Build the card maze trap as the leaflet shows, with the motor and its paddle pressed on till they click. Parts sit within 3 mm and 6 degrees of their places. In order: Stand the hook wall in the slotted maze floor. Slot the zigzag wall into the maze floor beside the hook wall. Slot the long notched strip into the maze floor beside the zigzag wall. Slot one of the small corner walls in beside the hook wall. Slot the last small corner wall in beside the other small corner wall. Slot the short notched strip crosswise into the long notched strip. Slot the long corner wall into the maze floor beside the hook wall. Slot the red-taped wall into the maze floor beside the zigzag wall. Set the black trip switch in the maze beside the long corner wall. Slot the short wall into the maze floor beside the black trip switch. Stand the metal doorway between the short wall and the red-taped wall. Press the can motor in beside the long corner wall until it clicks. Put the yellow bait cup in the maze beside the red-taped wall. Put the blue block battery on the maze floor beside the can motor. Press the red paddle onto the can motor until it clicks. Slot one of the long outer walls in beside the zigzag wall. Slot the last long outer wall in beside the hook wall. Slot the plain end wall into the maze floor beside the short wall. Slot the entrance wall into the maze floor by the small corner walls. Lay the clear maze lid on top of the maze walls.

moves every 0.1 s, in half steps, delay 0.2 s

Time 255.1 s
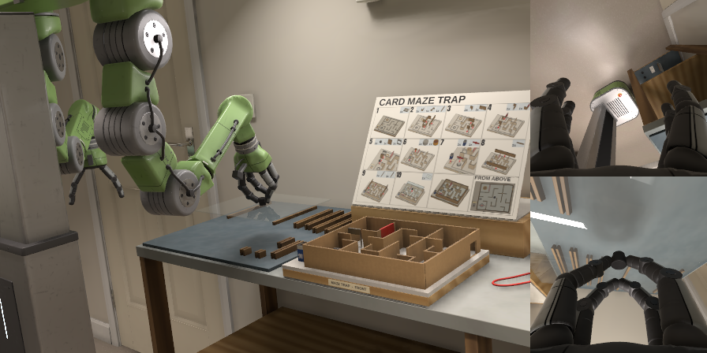C510 R495583637519590539411499546015t519485646i518517646m482505646r482494646e443559554 L360585708500600500597500524126t518574647i518426647m482426647r482574647e364543634

R585500387
R585500387
R585500387
R586500386
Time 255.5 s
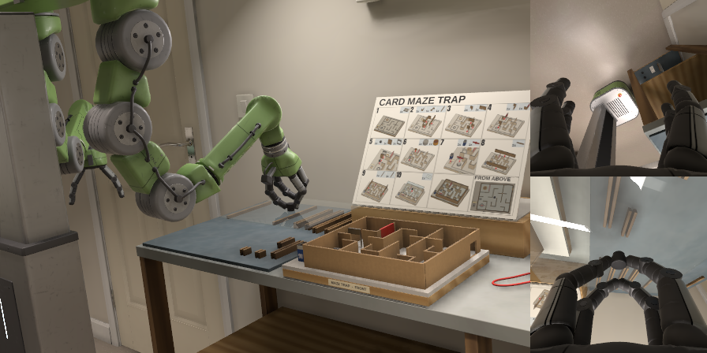C510 R512583614519590539411499546015t519485646i518517646m482505646r482494646e443559550 L360585708500600500597500524126t518574647i518426647m482426647r482574647e364543634

R586498386
R587498388
R585500387
R582500388
